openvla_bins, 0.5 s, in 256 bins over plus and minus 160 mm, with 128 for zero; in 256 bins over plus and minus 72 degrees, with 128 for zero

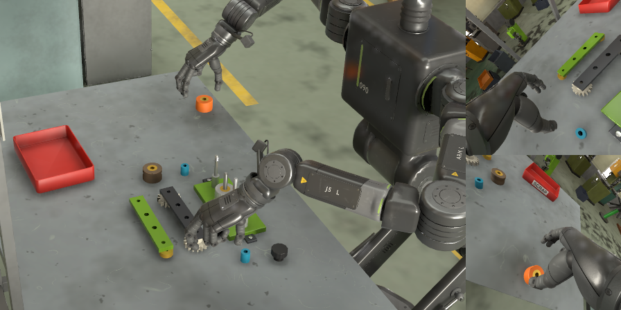R -84 -175 2057, -6 82 56, -92 17 -35, 78, tips 15 0 124, 24 93 126, 6 94 125, -10 40 66, -22 39 59. L -33 171 1549, -8 78 62, 98 -3 17, 71, tips 15 -4 125, 23 -90 125, 6 -90 125, -10 -40 66, -22 -39 59. Base. Camera 1106, 6 -82 -57

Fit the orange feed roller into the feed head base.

135 132 155 127 131 130 208 128 128 128 128 128 128 128 128 128 128 128 128 128 128 128 128 128 128 128 128 128 189 128 128 128 128 128 128 128 128 128 128 128 128 128 128 128 128 128 128
